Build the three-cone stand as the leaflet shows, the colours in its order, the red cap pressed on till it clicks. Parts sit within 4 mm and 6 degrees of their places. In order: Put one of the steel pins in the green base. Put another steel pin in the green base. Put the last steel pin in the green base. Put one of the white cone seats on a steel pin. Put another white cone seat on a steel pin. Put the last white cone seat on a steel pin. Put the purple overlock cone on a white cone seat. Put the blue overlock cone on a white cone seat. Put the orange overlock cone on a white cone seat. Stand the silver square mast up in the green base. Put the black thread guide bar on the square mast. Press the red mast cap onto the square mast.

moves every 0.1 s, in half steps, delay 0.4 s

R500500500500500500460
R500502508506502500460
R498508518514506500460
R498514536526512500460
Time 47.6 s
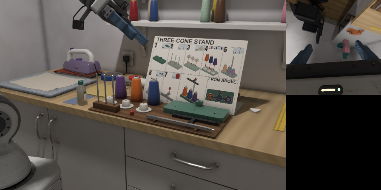C518 R496522428569564467523524594110e385466389

R496520554536518500460
R492526568546522500460
R488528578552526502460
R486528580554530506460
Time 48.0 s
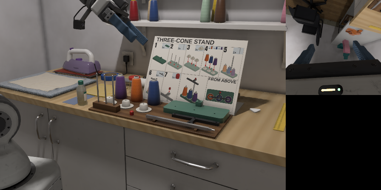C518 R496523430568567469526517595093e385466390

R484526582554532508462
R480524584552534510500
R476522584550534510500
R476522582550536512500
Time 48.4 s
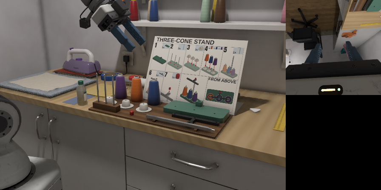C518 R494529445563575482542486590057e390464392

R474520582550536516500
R470516582548538518500
R468516582544538520500
R466514582542540522500
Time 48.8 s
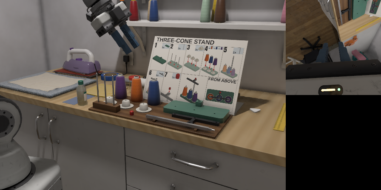C518 R490534462555583497564460566024e396463396

R464514582542540524500
R462512578540540526500
R462510578538542526500
R460508578536542528500
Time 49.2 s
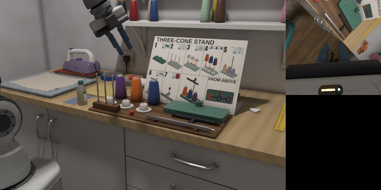C518 R484537479545588511584454529024e401462400

R458508578536542530500
R458506570532540530500
R462504562528536530500
R470502550522530524500
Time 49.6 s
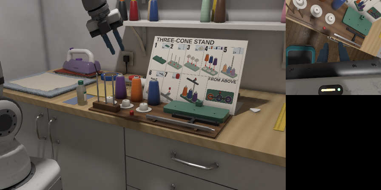C518 R476540496535591524594467490024e405462406

R480502534514520518500
R488500520508510510500
R494498508504504504500
hold
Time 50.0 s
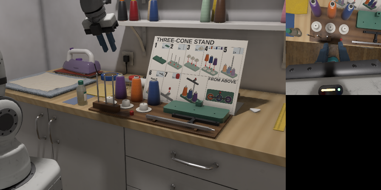C518 R468541509525591534592489461024e408462411

R500500498
hold
hold
R500500500
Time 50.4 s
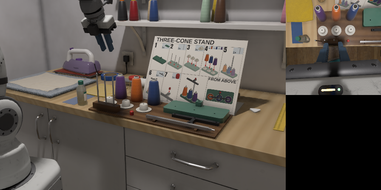C518 R465541514521590538588500452024e409462413

R500510500e500510500
R500526500e500526500
R500540500e500540502
R500550500e502544502
R500554500e502544504
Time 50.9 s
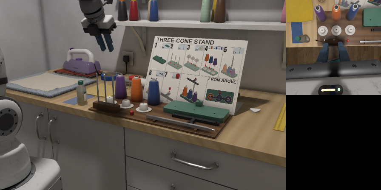C518 R465542514521590539588500452024e409462413

R500546500e500542502
R500540500e500542500
R500540500e500542500
R500542500e500542500
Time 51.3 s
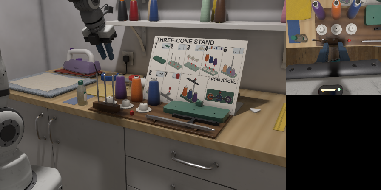C518 R465549514521590538588500452024e409469413

R500536500e500542498
R500522498e498536496
hold
hold
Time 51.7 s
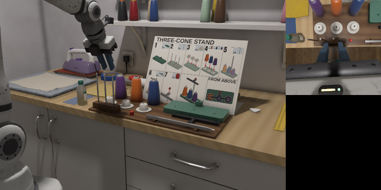C518 R465560514521590539588500452024e410478413

hold
hold
hold
R502510506
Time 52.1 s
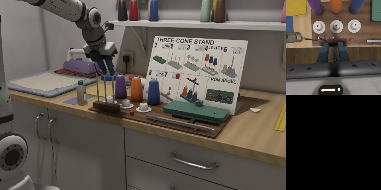C518 R465564514521590538588500452024e409485413

R506522510
R508536516
R510544520498502500500
R512546520
R512544518
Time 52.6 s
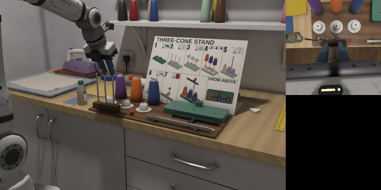C518 R465564514521590538588500452024e410485413

R508534514
R506524510
R502514506
R502504502
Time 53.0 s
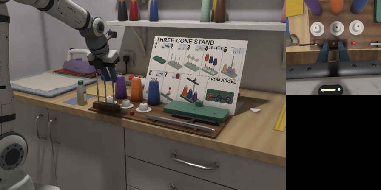C518 R467573518521590537587500451024e413486419

hold
R500498500500500500476
hold
hold
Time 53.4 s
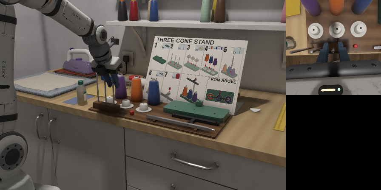C518 R469579520521590537587500451024e415487424

hold
hold
hold
R500498500
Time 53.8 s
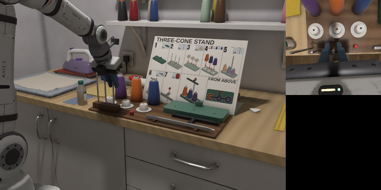C518 R469579520521590537587500451012e415487424

R500484500
R502464498
R514450494500502500500
R534444490500504500500
R568454482500508498500
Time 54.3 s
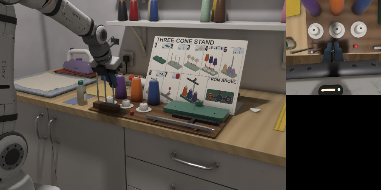C518 R469578520521590537587500451005e415487424

R592470476500510500500
R608486473500514500500
R612494473500514500500
R610498473500514498500
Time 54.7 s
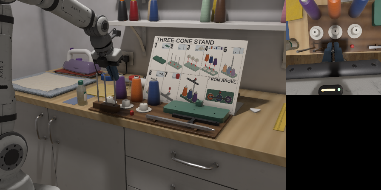C518 R471571520521590538587500450005e414486421

R612500471500514498500
R612502471500514498500
R610504471500514498500
R610504473500514498500
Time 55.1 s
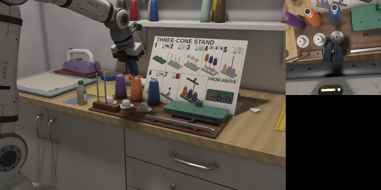C518 R490565514524590536582500443005e421487424

R610504473500514500500
R612504473500514500500
R612504473500514498500
R610504471500514498500
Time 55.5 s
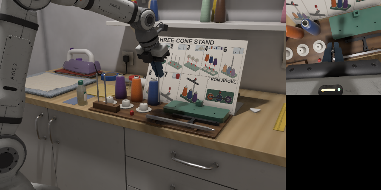C518 R513565508528590533577500436005e431490428

R608504471500512498500
R602504472500512500500
R588508476500512500500
R558518486500508498500
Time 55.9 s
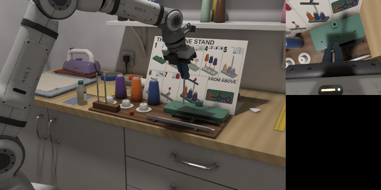C518 R537566502531590530570500428005e445496433

R528524494
R508516498
hold
R500500500
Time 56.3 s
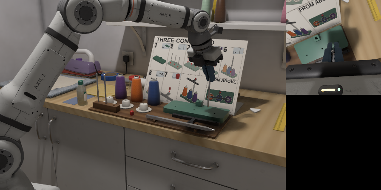C518 R561568496533590527562500422005e460505436

hold
hold
R500500502
R502500504
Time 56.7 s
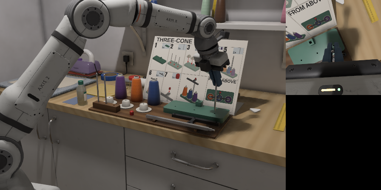C518 R565571495534590526561500421005e462507436

R502500506
R502500506
R500502504
R500504500
R500508500
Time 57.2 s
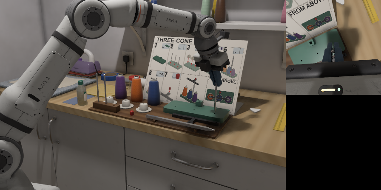C518 R565572495535590526561500421005e463508436

R500510500
R500510500
R500510500
R500510498
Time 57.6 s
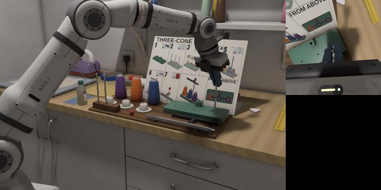C518 R565572496535590526561500421005e463508437

R500512500
R500512500
R500512500
R500512500
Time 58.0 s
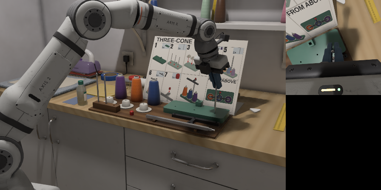C518 R565574496535590526561500421005e463508437

R500510500
hold
hold
R500502500500500500514
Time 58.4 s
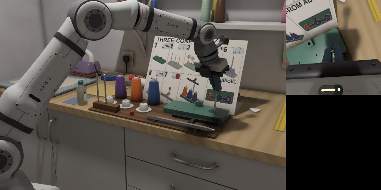C518 R565577496535590526561500421005e464509437

hold
hold
hold
R496490498
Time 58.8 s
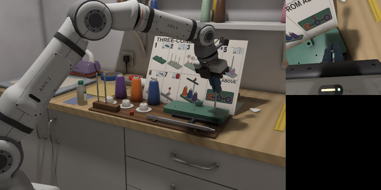C518 R565578496535590526561500421005e464509437

R492476494
R476462488500500500505
R452452484500498500500
R426458484500494500500
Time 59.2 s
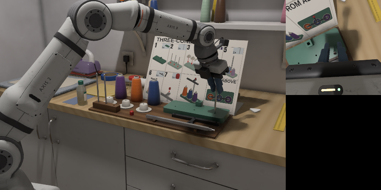C518 R565578496535590526561500421019e464509437

R406476488500490500500
R394494491500488502500
R390498493500488502500
R390496493500488500500
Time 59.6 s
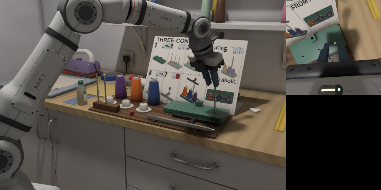C518 R558570494535590527562500422024e458504435

R390496493500488500500
R390496497500486502500
R390496503498486502500
R390498511498486502500
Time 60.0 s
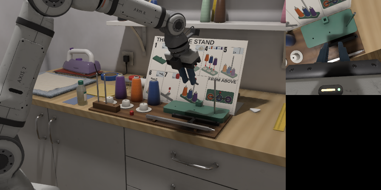C518 R536568492532590530568500427024e442494428

R390498519500486502500
R392496527500486502500
R396494536500486500500
R398496544500486500500
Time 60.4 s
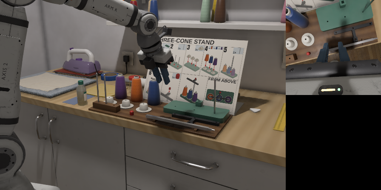C518 R513567492529590532575499434024e426488421

R402496550500484502500
R404496556500484502500
R406496560500484502500
R412496562500486502500
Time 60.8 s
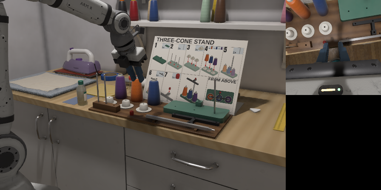C518 R490566498526590535581499442024e414485414

R422496558500486502500
R436498548502488502500
R454498534502492500500
R474496520
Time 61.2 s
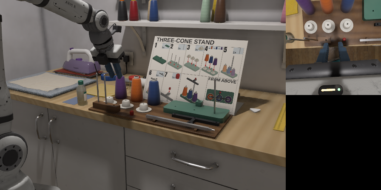C518 R470566510522590538587499451024e410485412

R488498510
hold
hold
hold
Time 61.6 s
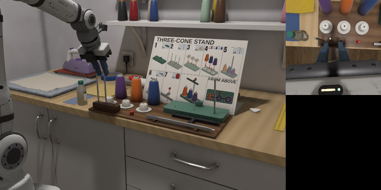C518 R459565518519590539590500457024e410485414

R504514506
R508532514500498500500
R510546520
R512550522
R510546520500500502500
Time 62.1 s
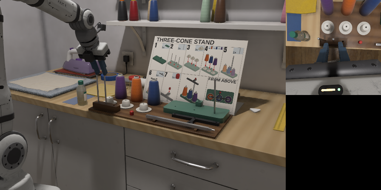C518 R457565520519590540590500457024e410485415

R508536516
R504520508
hold
hold
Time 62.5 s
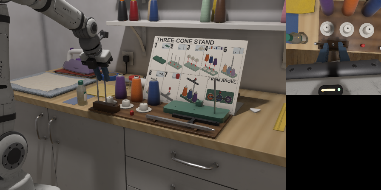C518 R459574523519590540591500458024e412486421

R500500500500500500476
hold
hold
hold
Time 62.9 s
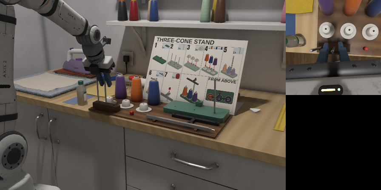C518 R460579525518590540591501458024e414487425

hold
hold
R500496500
R500484500
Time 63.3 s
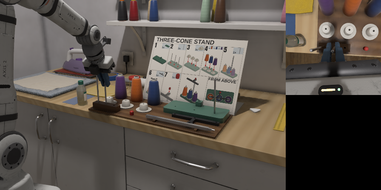C518 R460579525518590540591501458009e414487425

R502468500
R510452498
R524444494500504500500
R556450486500510498500
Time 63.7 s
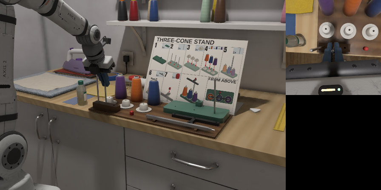C518 R460578525518590540591501458005e414487425

R582464482500514498500
R600480480498514500500
R606488479500516500500
R606492479500518498500
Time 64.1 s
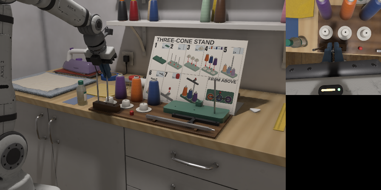C518 R464568525518590539590501456005e414486422

R606494479500518498500
R606496479500516498500
R608498479500516500500
R606498479500518500500
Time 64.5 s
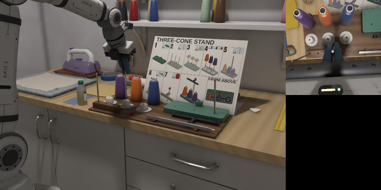C518 R485564520522590537585501447005e418487424

R606498479500518498500
R604498476500516498500
R604500476500516498500
R606504479500516498500
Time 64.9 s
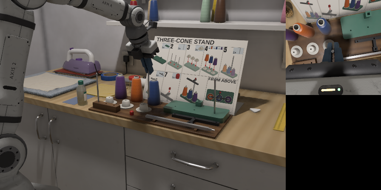C518 R507564515527590534578501437005e427489429

R604508480500516498500
R590518480500516500500
R574530484500512500500
R546534490500508498500
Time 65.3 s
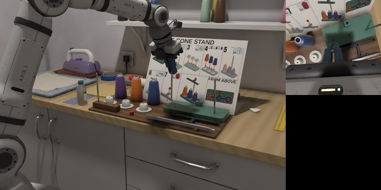C518 R529564511531590530569500428005e438494434

R520532496
R502518498
hold
hold
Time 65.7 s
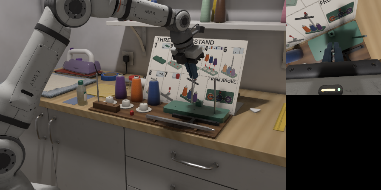C518 R546568507533590527563500422005e451501438

R500498500
hold
R500502500
R500504500
R500506500502500502500
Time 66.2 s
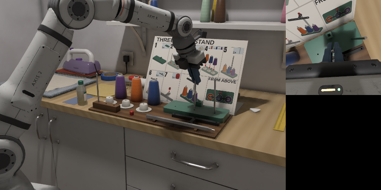C518 R548572507535590527561500421005e452502439

R500508500
R500510500500500500500
R498512500
R498512500
R500512500
